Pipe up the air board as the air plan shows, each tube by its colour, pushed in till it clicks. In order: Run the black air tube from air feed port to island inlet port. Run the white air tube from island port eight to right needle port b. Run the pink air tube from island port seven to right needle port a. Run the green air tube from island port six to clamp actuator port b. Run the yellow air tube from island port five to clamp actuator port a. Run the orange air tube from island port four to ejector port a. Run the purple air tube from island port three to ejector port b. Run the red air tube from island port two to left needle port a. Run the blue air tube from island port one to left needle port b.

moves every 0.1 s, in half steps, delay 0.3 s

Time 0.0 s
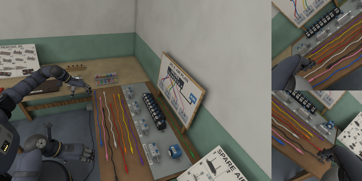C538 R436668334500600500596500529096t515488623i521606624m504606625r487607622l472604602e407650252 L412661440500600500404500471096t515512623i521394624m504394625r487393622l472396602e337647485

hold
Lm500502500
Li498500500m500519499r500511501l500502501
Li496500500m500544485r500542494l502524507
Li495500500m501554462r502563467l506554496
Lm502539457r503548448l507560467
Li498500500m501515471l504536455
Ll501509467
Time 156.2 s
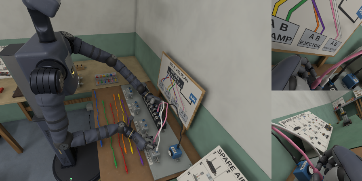C538 R534687366593534512518487403000t518535607i519556608m506545563r490543556l478542551e411667357 L546684426507537407400503494012t518472607i518434607m506457574r490460568l479461559e459627500

L499498502514500504500
L501496504518500503500l501500499
L501494504518500503500r501500499l500500499
L501494504518500503500r501500498
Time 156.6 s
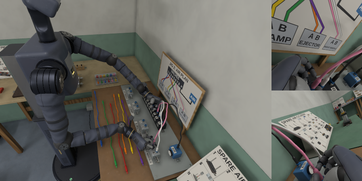C538 R534687366593534512518487403000t518535607i519556608m506545563r490543556l478542551e411667357 L546684426507542409400502494012t518472607i518434607m506457574r489460569l479460561e460626501

L501496504514500504500
L501496504510500503500r500499498
hold
hold
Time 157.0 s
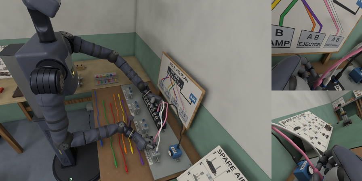C538 R534687366593534512518487403000t518535607i519556608m506545563r490543556l478542551e411667357 L546684427506553416400501494012t518472607i518434607m506457574r490460568l478460560e462621504

hold
hold
L500500494504500499500
L501502490510500501500
L499502487510500503500
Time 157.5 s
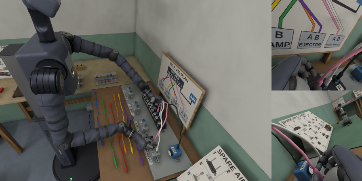C538 R534687366593534512518487403000t518535607i519556608m506545563r490543556l478542551e411667357 L546683427505556417400500494012t518472607i518434607m506457574r490460566l478460560e463618505

Rt499518489 L501502490508500502500
hold
L501500498
hold
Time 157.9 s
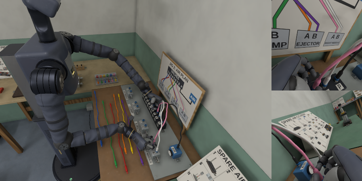C538 R534687366593534512518487403000t518535607i519556608m506545563r490543556l478542551e411667357 L546684426505560420400499494012t518472607i518434607m506457574r490460566l478460560e464617503

Lt500495500i501504501
hold
Li500505500
Lt500498500i500506500
Li500505500
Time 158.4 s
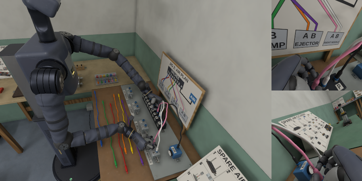C538 R534687366593534512518487403000t518535607i519556608m506545563r490543556l478542551e411667357 L546684425505561421400499494008t518470607i518436608m506457574r490460566l478460560e464616502

Lt500498500i501505500
Lt500502499i500501499
Lt500499498i500503498m500500499r500500499l500500499
Lt500496498i500504497m500500497r500500497l500500497
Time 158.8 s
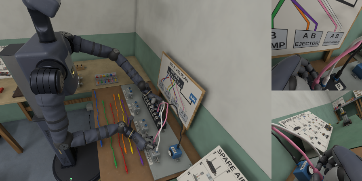C538 R534687366593535512518487403000t518535607i519556608m506545563r490543556l478542551e411667357 L546684425505561421400499494003t518467607i518442609m506457574r490460566l478460560e464616502

Lt500494498i501505497l501500497
Lm500500497r500500497
Lt501494498i501506498m500500497r500500497l501499498
Lm500500497r500500497l501500498
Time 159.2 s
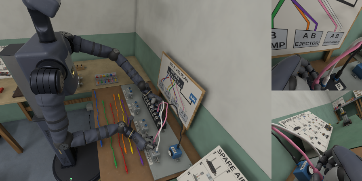C538 R534687366593535512518487403000t518535607i519556608m506545563r490543556l478542551e411667357 L546684425505561421400499494001t518466606i519443607m506457572r490460564l478460558e464616502

Li501507497m500500497r500500497l500500498
Lm500500497r500500497l500500498
L499500502498500499500t501489495i502511494m500500497l500500498
L499500502494500498500t502483490i504516489r499499498l500499498
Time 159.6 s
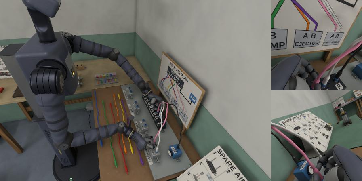C538 R534687366593535512518487403000t518535607i519556608m506545563r490543556l478542551e411667357 L546684425505561421400499494001t518466606i518444608m506456568r490460560l479460555e464616502

L499500504492500498500t502481488i504518487m500499498l500499498
L497500503492500500500t502481489i504519487m500499498r500499499
L498500501494500500500m500499498r500499499l500499498
Lr500499499
Lt503483490i504518487r500499499
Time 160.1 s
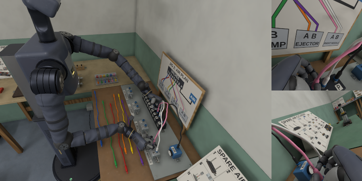C538 R534687366593535512518487403000t518535607i519556608m506545563r490543556l478542551e411667357 L546684425505558419400500494000t518465606i518444608m506456565r490459558l478459553e463618503

Lt502485492i503516489m500500499r500499499
Lt502488494i503514491
L499504502t503485492i504516489
L495510503t503483491i504518488
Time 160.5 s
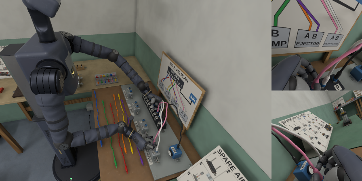C538 R534687366593535512518487403000t518535607i519556608m506545563r490543556l478542551e411667357 L546684425505556417400500494000t517464606i519444608m506455563r490458557l478458551e463619503

L495512503t503481489i505519486
L495512503
L496512501502498501500t503482490
hold
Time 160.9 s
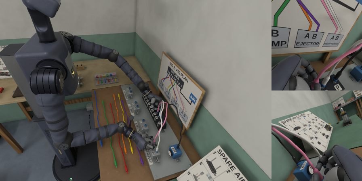C538 R534687366593535512518487403000t518535607i519556608m506545563r490543556l478542551e411667357 L546684425505556417400500494000t518464606i518444608m506455562r490457556l478458551e463619503

L497510503
hold
L495514503498500499500
Rt498518489 L495518503496500499500
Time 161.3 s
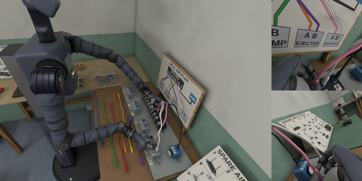C538 R534687366593534512518487403000t518535607i519556608m506545563r490543556l478542551e411667357 L546684425506556417400501493000t518464605i518444608m506455562r490457556l478458551e462620503

L495524505
R500500500 L493526504
L493530504
L492532506
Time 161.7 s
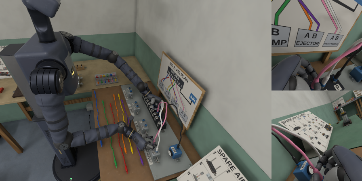C538 R534687366593534512518487403000t518535607i519556608m506545563r490543556l478542551e411667357 L546685425506554416400502493000t518464605i519444608m506455562r490457556l478458551e462621503

hold
L492524506503498503500
hold
hold
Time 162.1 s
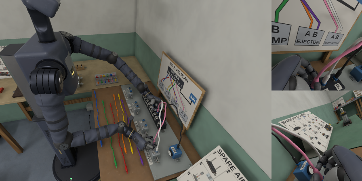C538 R534687366593534512518487402000t518535607i519556608m506545563r490543556l478542551e411667357 L546686425507554416400502494000t519464604i519444608m506455562r490457556l478458551e461622502

R500500500502500501500 L497508503499500502500
L500496500500500500500
R500498500 L500494500
hold
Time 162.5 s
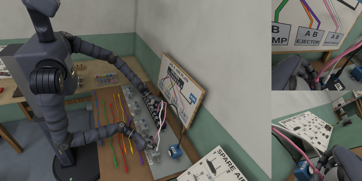C538 R534687366593534512518487402000t518535607i519556608m506545563r490543556l478542551e411667357 L546686425507555416400502493000t519464604i519444608m506455562r490457556l478458551e461622502

L498496499t502484491i504518488
Li504517489
Lt502489494i503513492r499499499
Lt501493497i502510495
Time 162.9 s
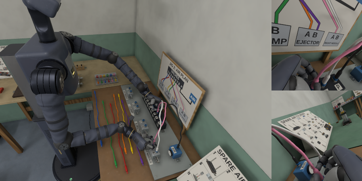C538 R534687366593535513518488402000t517535607i519556608m506545563r490543556l478542551e411668357 L546686425507555417400502493000t518464605i519444608m506455562r490457556l478458551e461622503

L498496499
R499498498 L499494498t502492496
hold
Lt502490495i502511493
Li502512493
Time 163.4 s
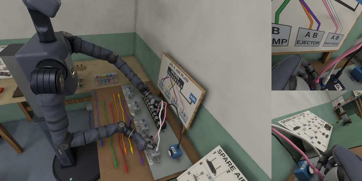C538 R534687366593534513518488402000t517535607i519556608m506545563r490543556l478542551e411667357 L546685425507555417400502493000t517465605i519444609m506455562r489457555l478458551e461622503

hold
R498502499 L498500499t503489495i502513492
R498510499 L498508499t503487494i500513491
R496514499 L498512499t503486493i501514490
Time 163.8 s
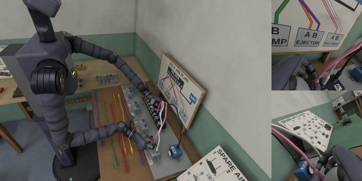C538 R534687366593534513518488402000t517535607i519556608m506545563r490543556l478542551e411667357 L546685425507555416400502493000t517465605i519444609m506455562r489457555l478458551e461622503

R496514499 L498514501
R498512499t499510495i503489493 L498510501t501493497i501508496
R498506499t499500500i500499500 L498504501t500500501i500500501
R498502499t500498500i500501500 L499500502t500502500i500499500
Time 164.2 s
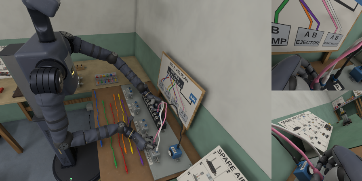C538 R534687366593533513518488402000t517535607i519556608m506545563r490543556l478542551e411667357 L546686425507554416400503493000t518464605i519444608m506455562r489457555l478458551e461623502

R500502500t500497500i500503500 Lt500503500i500498499
Rt500496501i500503499 Lt500504500i500497499
Rt499496500i499506499m500499503r500499502l500499501 Lt500505502i499494500m500501504r500501502l500501501
Rm500499507r500500504l501498505 Lt500502501i499495500m500502507r500502506l501502505
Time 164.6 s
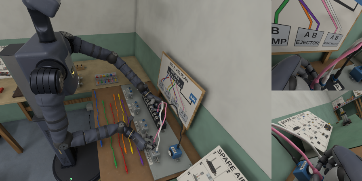C538 R534687366593534512518488402003t518533607i518557609m506545563r490543556l478542551e411667357 L546685425507554416400502493002t517466605i518442609m506455562r489457555l478458551e461622503

Rt500501499i500503500m500498507r500499504l500499503 Lt501499500i500498499m500501509r500501504l500502504
R494496500t501500499i500502500m500500506l501498503 L499492510t500501500i500498499r501503504l501502504
R484492498m500500504r500497504l501498503 L498478531m500499504r501502504l501502503
R472488497t500499500m500500503r500498504 L488462553504498501500m500500502l501501503
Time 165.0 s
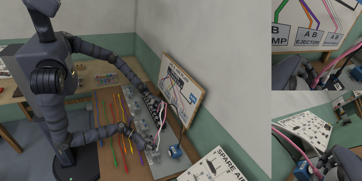C538 R534688366593535513518488402010t517529607i518563608m506544568r490543559l478540554e411667357 L546686425507555416400502493009t517470606i518436608m506457568r490459559l478460554e461623503

R460484495499498502500m500500502r500499504e465494478 L473454569508498500500m500500502
R456484494495494505500l500500501 L457456573514498502500r500500502l500500501
R455488492485488508500 L443462565522496504500l500500501
R459492489478482513500l500501501 L437472547526496505500l500499501
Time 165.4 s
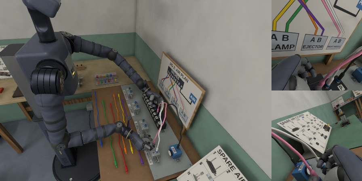C538 R530686365593535513518488402010t518529606i518565608m506543573r490540564l479538558e407667356 L544680433508556418400502492011t517471606i518435608m506457573r491461564l479462558e460619511

R466494489477480515500 L435484526526496505500r499499501e469482552
R472498490475480516500l500501501 L438494508524498504500
R473502491475480516500l500500501 L440500500524498502500l500500501
R474502489475478516500 L439504496524496504500
